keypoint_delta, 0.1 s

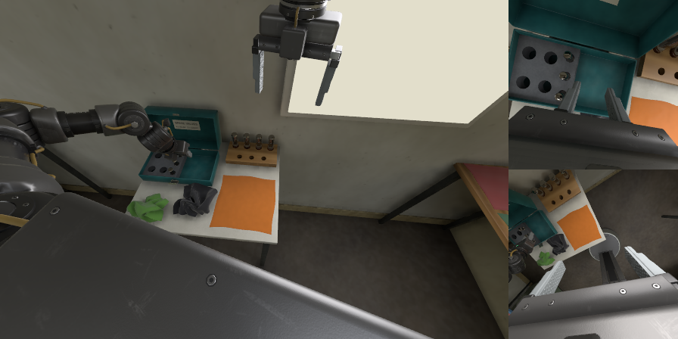R 66 207 330, 0 100 0, 94 0 -34, 110. L -299 602 500, 4 91 42, 100 0 -10, 46. Base. Head 20 55. Camera 740, 0 82 57, 100 0 0

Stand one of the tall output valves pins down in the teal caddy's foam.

R500500500 L544491521500501501500500500 B500500500 E501500
